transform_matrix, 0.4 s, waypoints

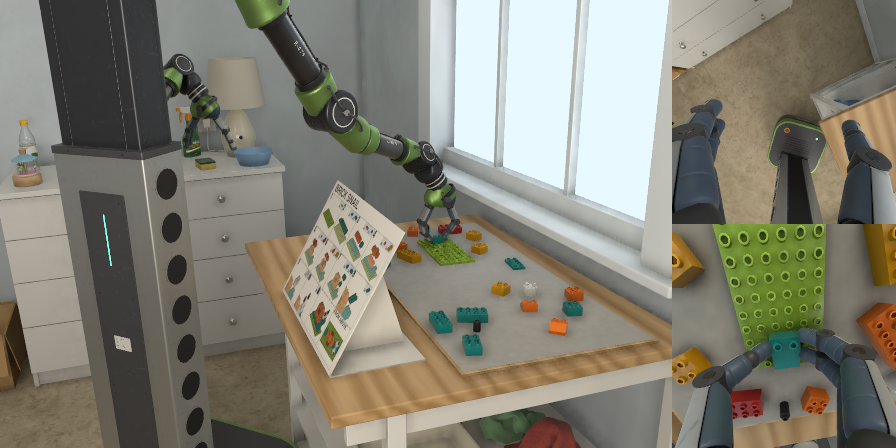R 574 -466 34, -9 3 -100, -61 79 8, 26, tips 0 -20 143, 12 23 145, -12 23 145. L 474 222 281, 19 10 -98, 19 -98 -6, 126, tips 0 75 145, 12 -74 147, -12 -74 147. Base. Camera -1102 -1009 634, 85 44 -30, 45 -89 -4
right matrix: -0.786 -0.612 -0.089 0.574 -0.616 0.787 0.027 -0.466 0.054 0.076 -0.996 0.034; gripper: 0.026; thumb: 0.000 -0.020 0.143; index: 0.012 0.023 0.145; middle: -0.012 0.023 0.145
left matrix: 0.964 0.189 0.188 0.474 0.174 -0.980 0.095 0.222 0.203 -0.059 -0.978 0.281; gripper: 0.126; thumb: 0.000 0.075 0.145; index: 0.012 -0.074 0.147; middle: -0.012 -0.074 0.147
base: 0.000 0.000 0.000

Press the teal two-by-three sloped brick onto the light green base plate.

right matrix: -0.787 -0.611 -0.087 0.574 -0.615 0.788 0.028 -0.466 0.052 0.075 -0.996 0.034; gripper: 0.033; thumb: 0.000 -0.023 0.143; index: 0.012 0.026 0.146; middle: -0.012 0.026 0.146
left matrix: 0.964 0.189 0.187 0.477 0.174 -0.980 0.095 0.221 0.201 -0.059 -0.978 0.281
